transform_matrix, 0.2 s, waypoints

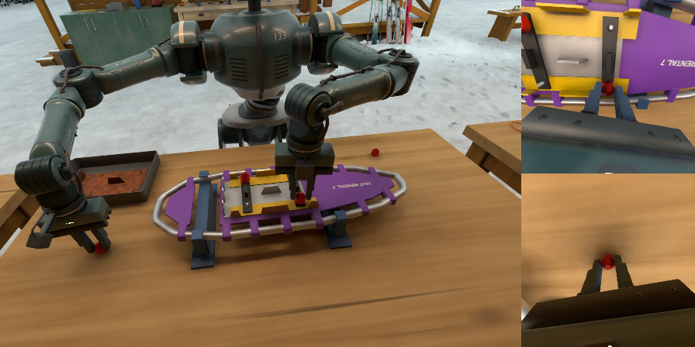R 538 -427 23, 1 1 -100, 15 -99 0, 23. L 523 43 106, -1 0 -100, 18 98 0, 23. Base. Camera 917 -70 501, -77 5 -64, 10 99 -4
right matrix: 0.989 0.149 0.007 0.538 0.149 -0.989 0.005 -0.427 0.008 -0.004 -1.000 0.023; gripper: 0.023
left matrix: -0.984 0.177 -0.009 0.523 0.177 0.984 0.005 0.043 0.010 0.003 -1.000 0.106; gripper: 0.023
base: 0.000 0.000 0.000

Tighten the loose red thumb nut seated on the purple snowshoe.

right matrix: 0.989 0.149 0.005 0.538 0.149 -0.989 0.006 -0.427 0.006 -0.005 -1.000 0.022; gripper: 0.000
left matrix: -0.929 0.370 0.002 0.525 0.370 0.929 -0.001 0.043 -0.002 -0.001 -1.000 0.106; gripper: 0.000
